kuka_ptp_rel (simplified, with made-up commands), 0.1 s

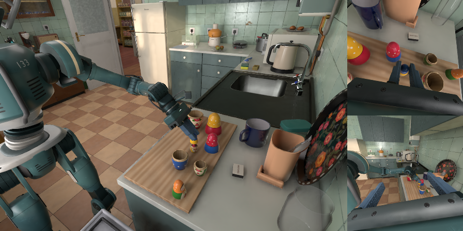R joints 34 25 4 138 -81 76 -21, 328 -82 383, 18 98 -7, 95 -16 26, 110. L joints 34 50 -32 104 -146 70 38, 579 333 94, 69 6 -72, 9 -100 0, 21. Torso joints 441. Camera 821 -163 514, -47 71 -52, 85 53 -4

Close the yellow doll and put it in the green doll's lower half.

L: PTP_REL {A1 -0.24, A2 -0.06, A3 -0.07, A4 -0.15, A5 -0.20, A6 -0.33, A7 0.04}
L: GRIP(9.8)
